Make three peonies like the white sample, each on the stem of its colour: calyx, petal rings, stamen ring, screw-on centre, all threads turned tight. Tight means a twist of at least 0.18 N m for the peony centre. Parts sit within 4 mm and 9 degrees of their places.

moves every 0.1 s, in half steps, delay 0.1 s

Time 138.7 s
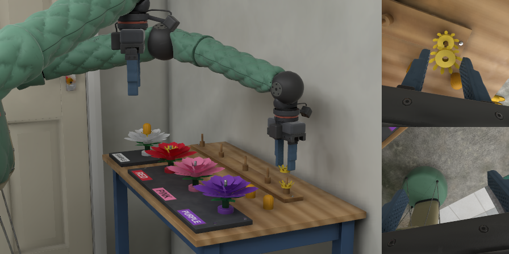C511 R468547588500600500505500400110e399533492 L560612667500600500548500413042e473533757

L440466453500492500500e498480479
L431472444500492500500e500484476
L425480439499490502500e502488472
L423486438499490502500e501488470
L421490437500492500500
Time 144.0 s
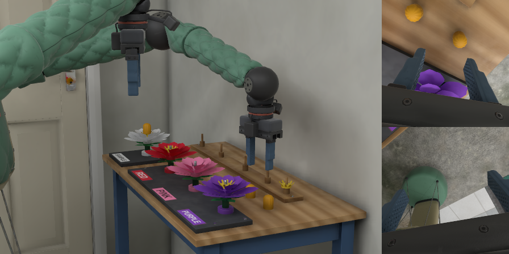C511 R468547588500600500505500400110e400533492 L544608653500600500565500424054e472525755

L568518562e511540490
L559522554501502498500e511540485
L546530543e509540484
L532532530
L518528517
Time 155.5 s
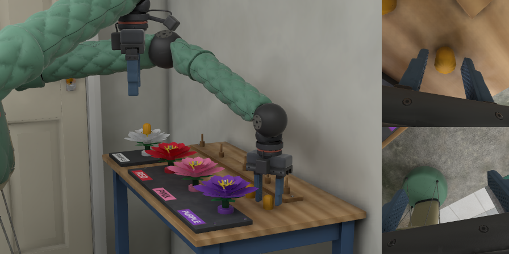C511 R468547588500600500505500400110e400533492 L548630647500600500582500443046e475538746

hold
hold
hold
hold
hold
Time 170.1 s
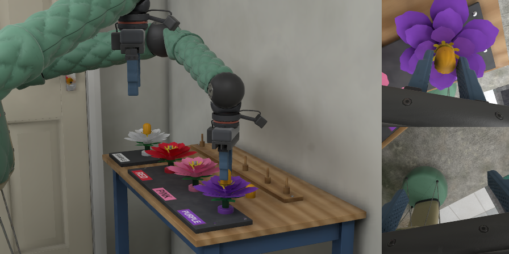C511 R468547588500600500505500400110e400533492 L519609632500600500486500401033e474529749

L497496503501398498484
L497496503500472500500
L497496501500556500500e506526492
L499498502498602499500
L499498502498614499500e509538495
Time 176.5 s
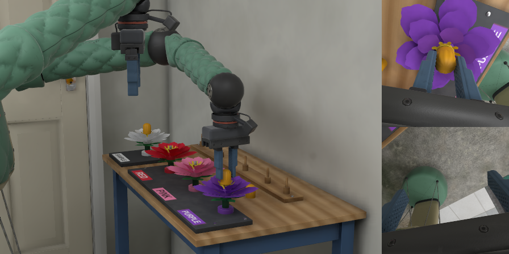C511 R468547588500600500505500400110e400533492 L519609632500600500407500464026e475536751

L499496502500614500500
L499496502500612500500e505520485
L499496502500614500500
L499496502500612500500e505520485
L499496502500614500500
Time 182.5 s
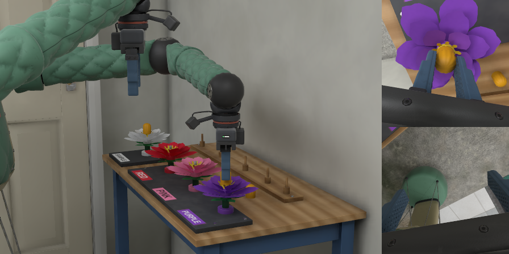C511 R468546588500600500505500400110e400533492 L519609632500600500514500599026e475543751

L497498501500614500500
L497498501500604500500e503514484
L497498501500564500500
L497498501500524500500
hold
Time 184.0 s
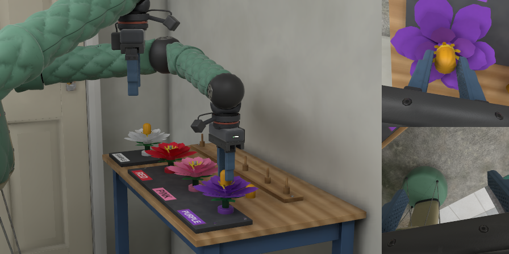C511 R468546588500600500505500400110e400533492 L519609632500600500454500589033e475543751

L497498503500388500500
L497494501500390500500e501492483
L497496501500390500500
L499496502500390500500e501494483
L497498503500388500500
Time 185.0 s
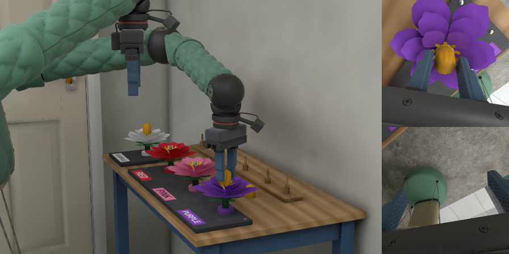C511 R468547588500600500505500400110e400533492 L519609632500600500442500418033e475535750

L499498502498390499500
L497496503500390500500e500492487
L497496503500404500481
L499496502500478500500
L497496501500560500500e504520491
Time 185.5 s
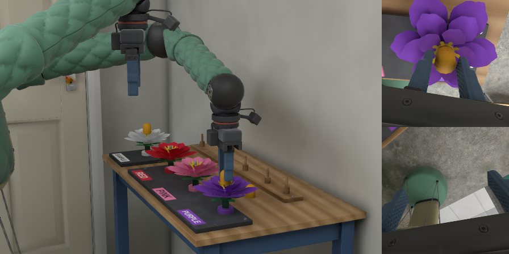C511 R468547588500600500505500400110e400533492 L519609632500600500528500404033e474530749

L499498502500598500500
L497498501500606500500e506530492
L497498501498608499500e505528494
L497498501500608500500
L497498501500608500500e505526489
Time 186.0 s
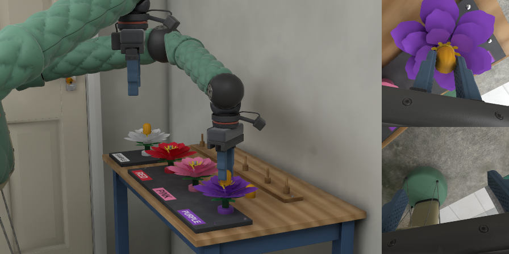C511 R468547588500600500505500400110e400533492 L519609632500600500443500418026e474534750

L497498501500606500500
L497498501500606500500e505524489
L497498501500606500500
L497498501500608500500e505528489
L497498501500606500500
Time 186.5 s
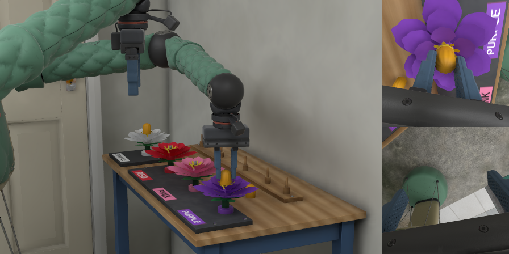C511 R468547588500600500505500400110e400533492 L519609632500600500401500513026e475539751

L497498501500604500500e503518488
L497498501500606500500
L497498501500606500500
L497498501500606500500e504520486
L497498501500606500500
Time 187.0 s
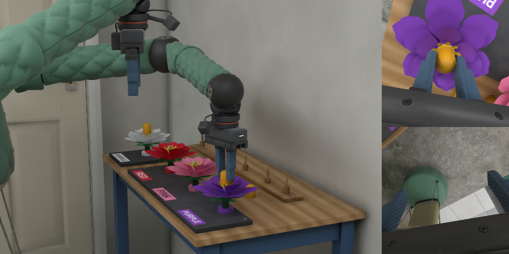C511 R468547588500600500505500400110e400533492 L519609632500600500446500584026e475542751

L497498501500606500500e503518488
L497498501500608500500
L497498501500598500500e503518488
L499498502500564500500
hold
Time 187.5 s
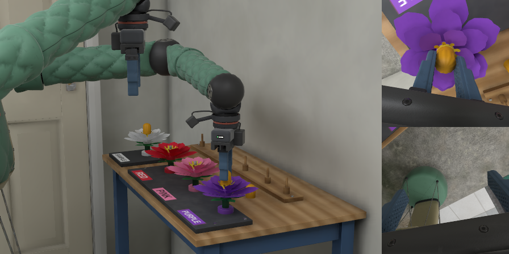C511 R468546588500600500505500400110e400533492 L519609632500600500534500594026e476545752

hold
hold
L497498501500502500510
hold
hold
hold
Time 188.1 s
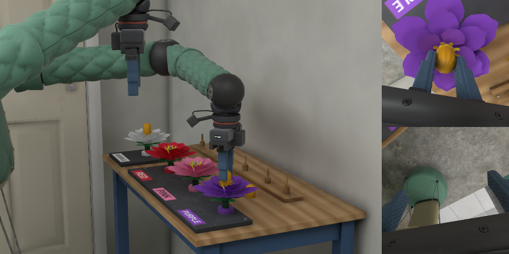C511 R468547588500600500505500400110e400533492 L519609632500600500539500592035e476545751

hold
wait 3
L499494502
hold
hold
hold
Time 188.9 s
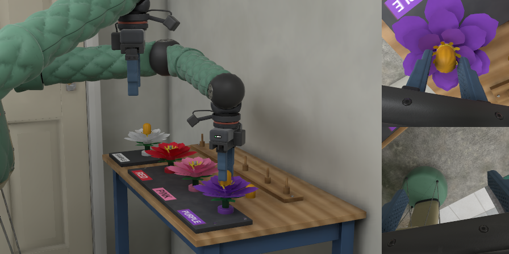C511 R468547588500600500505500400110e400533492 L519609632500600500539500592036e476545751

L497492503
L497484503
L497472501
L499464502500496500500
L502470510500478500500
L506478520500458500510e498488499
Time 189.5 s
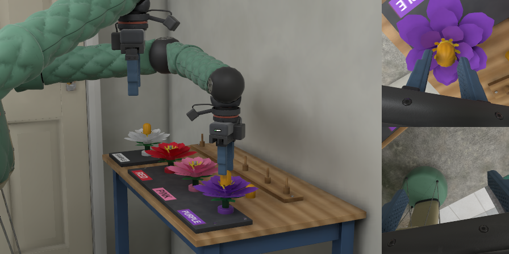C511 R468547588500600500505500400110e400533492 L519604632500600500538500592036e475543752

L512486532500438500500
L518488541501424498500
L522494552500418500500e496502527
L527498561498416499500e496498529
L532502570498416499500e494504537
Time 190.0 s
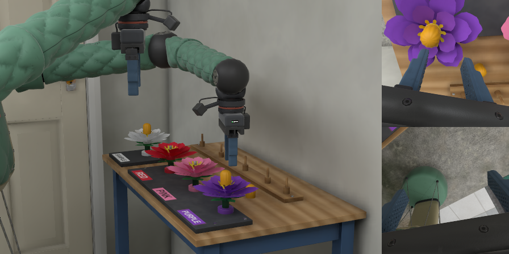C511 R468546588500600500505500400110e400533492 L523601641500600500481500598046e474539758

L535506573500418500500e493506534
L536514576500416500500e493508534
L532524570500418500500e495518531
L530532564500416500500e498524523
L525542556500416500500e499526517
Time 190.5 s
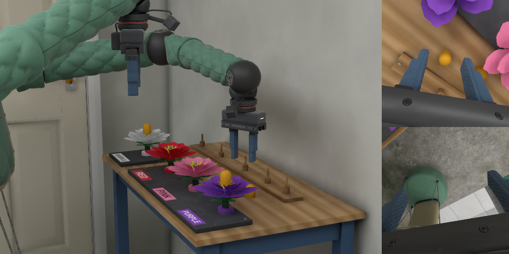C511 R468546588500600500505500400110e400533492 L533605659500600500418501557046e471539771

L517550541500416500500e500528509
L511548529500416500500e502526501
L506544516500416500500e503522493
L502536510500418500500
L498522504500432500500
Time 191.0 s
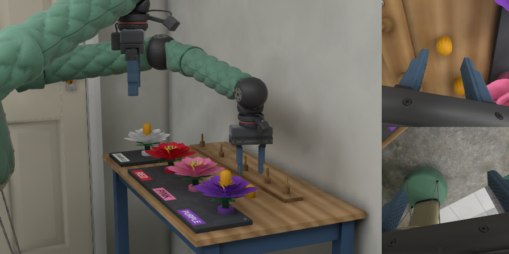C511 R468547588500600500505500400110e400534492 L538618669500600500402500483046e470543776

L498514504500448500500
L497506501500470500500
hold
L497498501498498499500
hold
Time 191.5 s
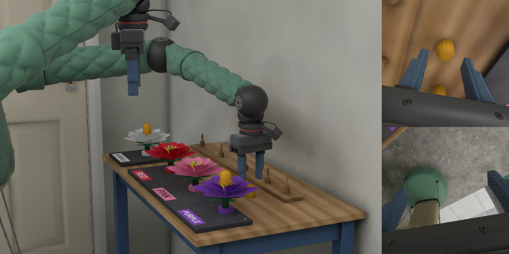C511 R468547588500600500505500400110e400534492 L538622670500600500416500446046e470545775

hold
hold
L499508502
L500518500502500501500
L497526501e507516481
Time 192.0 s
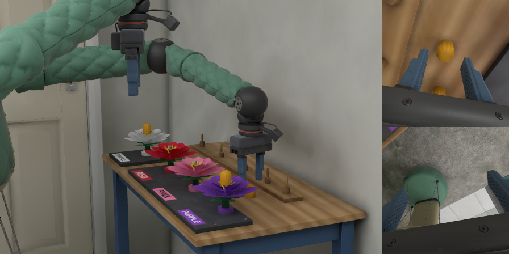C511 R468547588500600500505500400110e400534492 L538624670500600500416500445046e471547775

L497528501
L499522502
L499516502
hold
hold
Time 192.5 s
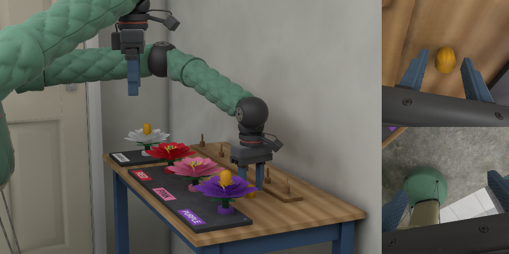C511 R468547588500600500505500400110e400533492 L538630669500600500416500445046e471549774

L497496503500500500471
hold
hold
hold
hold
hold
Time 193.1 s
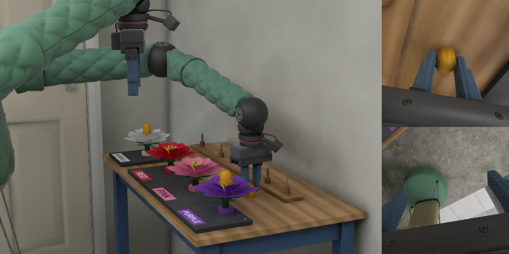C511 R468547588500600500505500400110e400533492 L538630670500600500416500445026e471549775

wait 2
L499490502
L499480502500498500500
L497468501498478499500
L495458502498454499500e501482494
L489442504500432500500e501472494
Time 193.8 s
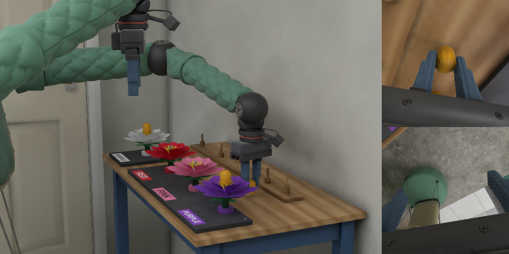C511 R468547588500600500505500400110e400533492 L538626670500600500423500436026e471548775

L479428503500418500500e498466499
L459422508500408500500e491454511
L441422513500406500500e485452524
L421436519500406500500e480456535
L407452521499408502500e478460538
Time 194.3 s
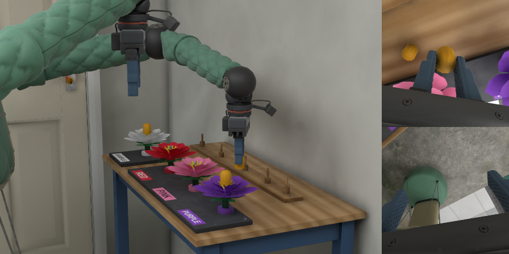C511 R468546588500600500505500400110e400533492 L526606672501600500500500400026e466532783

L402472521499408502500e478470538
L405484520499408502500e480476533
L419496518499408502500e485482524
L434502514499410502500e490490517
L454508510499422502500e495494506
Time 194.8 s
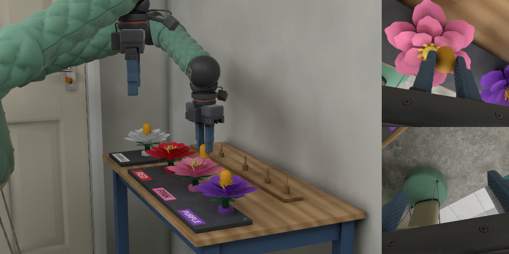C511 R468547588500600500505500400110e399533492 L505603676501600500569500428026e461524792

L472510507500442500500
L487506505500466500500
hold
hold
hold
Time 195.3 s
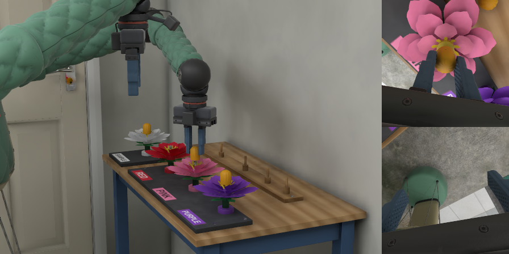C511 R468547588500600500505500400110e400533492 L500605677500600500590500457026e459522794

L499498502
L499502502
L499506502
L497506501
L497506501
L497506501
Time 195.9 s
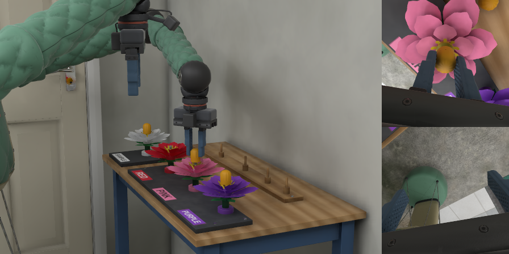C511 R468547588500600500505500400110e400533492 L500607677500600500590500457026e459523794

L497506501
hold
L497498501
hold
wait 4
L497498501500544500500
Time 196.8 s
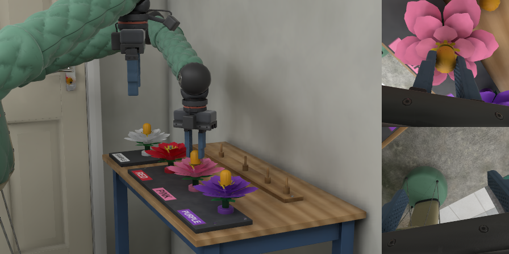C511 R468547588500600500505500400110e400533492 L500608677500600500590500457026e459524794

L497498501500590500500e508526497
L497498501500610500500
L497498501500610500500e508526497
L497498501500610500500
L497498501500608500500e508526497
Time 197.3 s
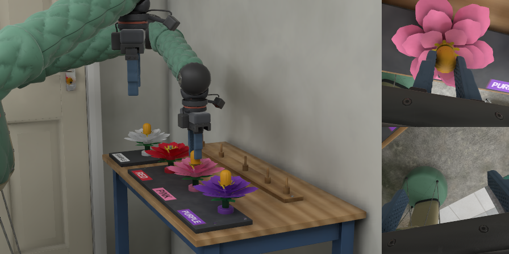C511 R468546588500600500505500400110e400533492 L500608677500600500529500404026e460528795

L497498501500608500500
L497498501500610500500e508520493
L497498501500608500500
L497498501500610500500e507522494
L497498501500608500500
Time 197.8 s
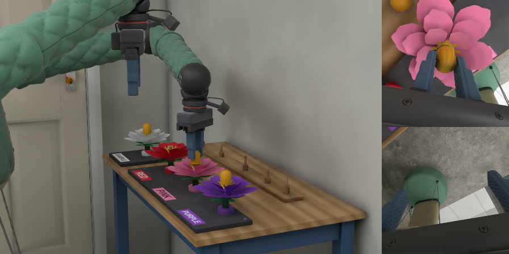C511 R468547588500600500505500400110e399533492 L500608677500600500428500430026e461533796

L497498501500610500500e507522494
L497498501500608500500
L497498501501610498500e506514492
L497498501500610500500
L497498501500610500500
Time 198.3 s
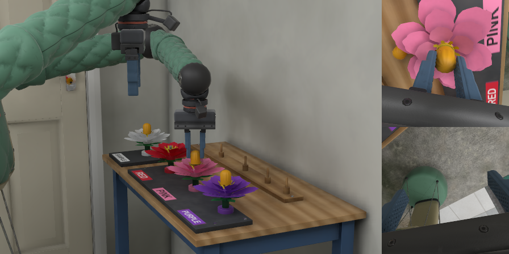C511 R468547588500600500505500400110e399533492 L500608677500600500403500524026e461537797

L497498501500610500500e506516492
L497498501500608500500
L497498501500610500500
L497498501500610500500e506520496
L497498501500608500500
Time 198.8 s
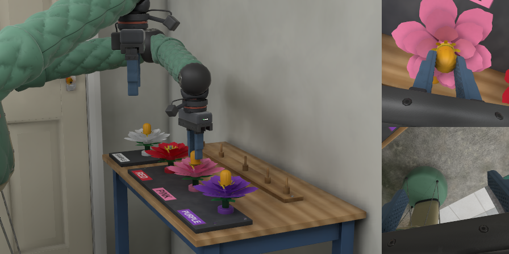C511 R468546588500600500505500400110e400533492 L500608677500600500469500595026e461540797

L497498501500610500500e505512494
L497498501500608500500
L497498501500608500500e504516495
L497498501500610500500
L497498501500602500500e504514495
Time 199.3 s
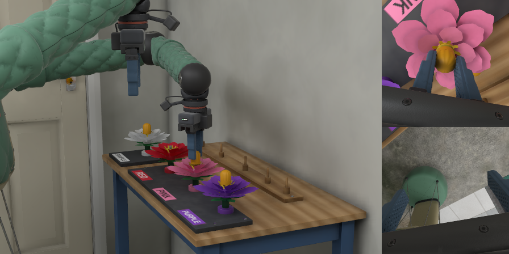C511 R468547588500600500505500400110e399533492 L500608677500600500556500583026e461542797

L497498501500564500500
L497498501500522500500
hold
hold
L497498501500454500510
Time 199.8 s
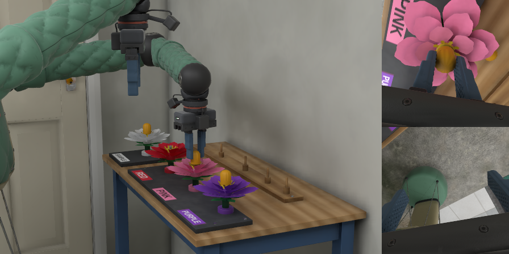C511 R468547588500600500505500400110e399533492 L500608677500600500583500556026e461543797

L497498501500408500507e503498493
L497498501500386500500
L499496502500384500500e503494493
L499496502498384499500
L499496502501386498500e503494493
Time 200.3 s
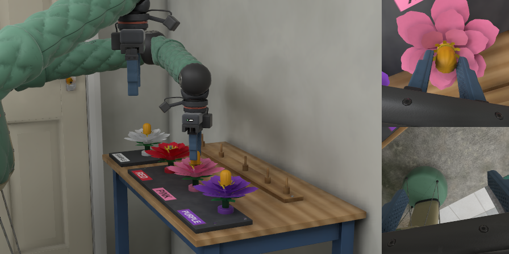C511 R468546588500600500505500400110e399533492 L500608677500600500514500599033e461541797

L497498503500388500500
L497496501500388500500e503496493
L499498502500388500500e503494493
L499498502500386500500
L497496501500388500500e503494493
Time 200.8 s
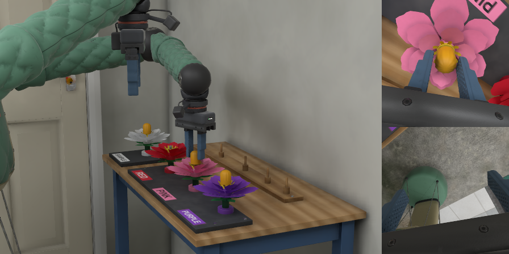C511 R468547588500600500505500400110e400533492 L500608677500600500415500553033e461538797

L497496501500388500500
L497496501500388500500e504492491
L497500503500388500500e503488488
L499496502500388500500
L499496502498388499500e502492490
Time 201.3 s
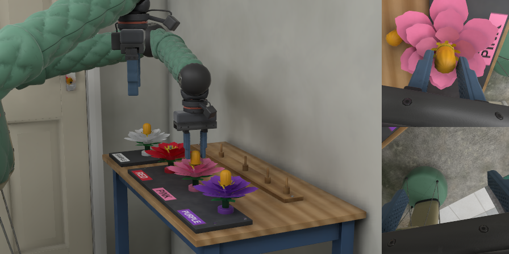C511 R468547588500600500505500400110e399533492 L500608677500600500407500463033e461535796

L497496501498388499500
L497498503500388500500
L497496501500386500500e505494489
L497496501500388500500e503484488
L497496501500386500500
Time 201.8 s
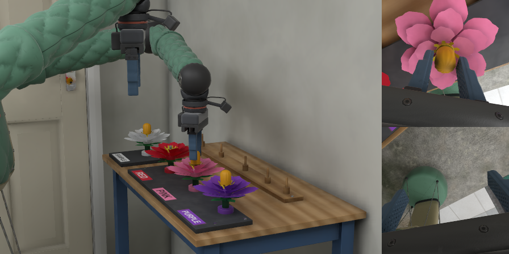C511 R468546588500600500505500400110e400533492 L500608677500600500484500401033e460532796

L497498501498402499484
L499498502498482499500e504506495
L498498504500564500500
L499498502500606500500e507520494
L499498502500614500500
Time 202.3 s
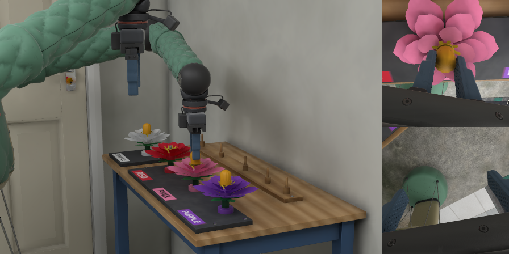C511 R468547588500600500505500400110e400533492 L500608677500600500503500400026e460530795

L499498502500614500500e507522494
L499498502500616500500
L497498501500614500500e507522494
L497498501500612500500
L498498499500614500500e506520496
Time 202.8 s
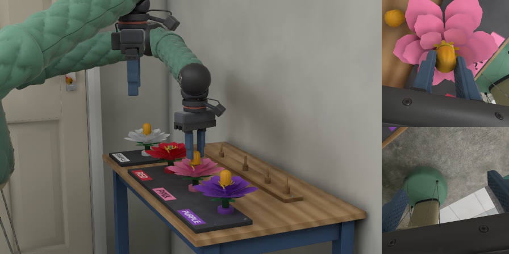C511 R468547588500600500505500400110e400533492 L500608677500600500415500448026e461534796

L497498501500614500500
L497498501501614498500e506516492
L497498501500614500500
L497498501500612500500e506516492
L497498501500614500500
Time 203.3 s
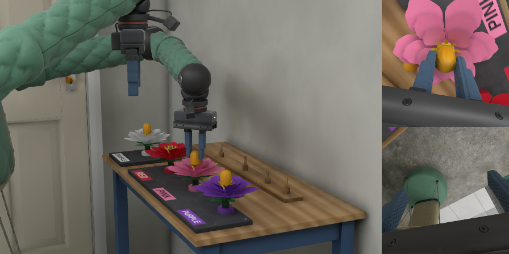C511 R468547588500600500505500400110e400534492 L500608677500600500418500557026e461538797

L497498501500614500500e506520496
L497498501500614500500
L497498501500614500500e505516494
L497498501500614500500
L497498501500614500500e504516495
